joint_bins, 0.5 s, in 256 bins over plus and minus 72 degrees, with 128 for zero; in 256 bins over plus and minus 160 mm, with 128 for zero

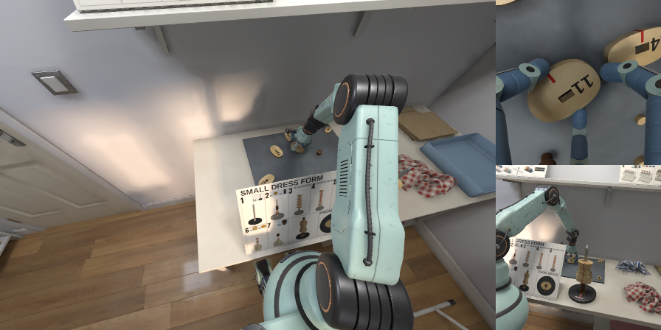R joints 22 48 85 25 28 5, 583 -204 34, 27 6 -96, 66 -73 15, 59, tips 0 -40 147, 29 17 145, -34 22 146. Torso joints 285. Base. Camera 42 194 725, 55 -13 -82, -22 -97 0

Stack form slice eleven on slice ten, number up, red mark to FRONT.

138 110 141 133 140 100 80 128 128 128 128 128 128 128 128 128 128 128 128 128
